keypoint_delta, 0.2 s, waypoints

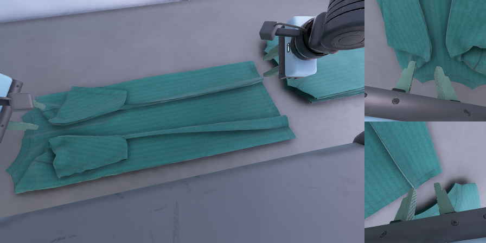R 233 318 331, -5 89 46, -2 -46 89, 34. L -327 310 172, -10 93 35, -22 32 -92, 36. Base. Head -12 63. Camera 1140, 0 89 45, 100 0 0

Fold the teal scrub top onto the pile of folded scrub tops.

R496488508502503483513511486 L503488507507503480492505492 B500500500
